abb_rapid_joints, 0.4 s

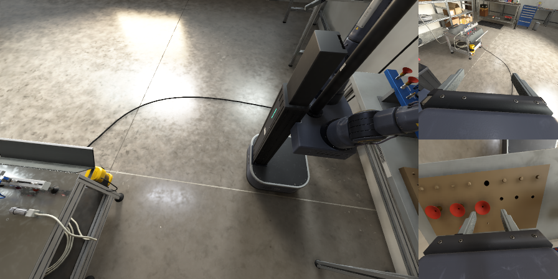R joints -7 22 -46 91 0 61 -35, 411 -449 85, 0 1 -100, 1 100 1, 56. L joints 113 -11 11 101 -58 89 -69, -169 474 297, -86 -32 -41, -35 94 0, 110. Torso joints 485. Base. Camera -504 -668 735, -7 49 -87, 99 14 0
T_ROB_R: MoveAbsJ [-7.1,22.5,-46.4,91.3,0.2,61.2,-35.1], vmax, fine, tool0;
T_ROB_R: g_MoveTo 55.8;
T_ROB_L: MoveAbsJ [112.9,-11.0,11.2,101.1,-58.3,88.6,-68.8], vmax, fine, tool0;
T_ROB_L: g_MoveTo 110.0;
Set_torso [485.2];
Set_base [0.0,0.0,0.0];

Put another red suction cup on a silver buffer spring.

T_ROB_R: MoveAbsJ [-2.9,25.0,-45.4,90.7,2.2,58.4,-38.2], vmax, fine, tool0;
T_ROB_L: MoveAbsJ [112.9,-11.1,11.2,101.1,-58.3,88.5,-68.8], vmax, fine, tool0;
